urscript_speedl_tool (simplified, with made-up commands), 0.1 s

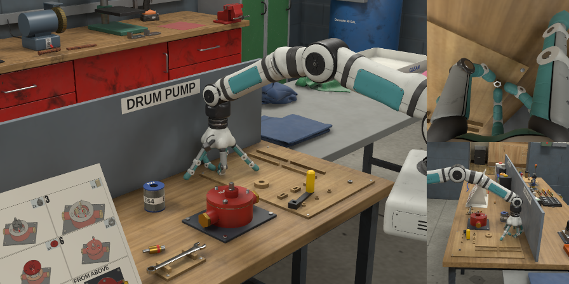R 10 764 1777, 0 100 -1, -27 1 96, 24, tips 0 -20 133, 110 -35 132, 12 16 133, -12 16 133, -112 -36 130. Base. Camera 1613, 0 35 94, 100 1 0

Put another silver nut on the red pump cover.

speedl(in_tool([0.000, 0.000, 0.000, 0.00, 0.00, 0.00]), a=5)
rq_move(218)
set_thumb([0.000, 0.016, 0.000])
set_index([0.000, 0.000, 0.000])
set_middle([-0.002, -0.014, 0.000])
set_ring([0.010, -0.011, 0.000])
set_little([0.000, 0.000, 0.000])
set_base([0.000, 0.000, 0.00])
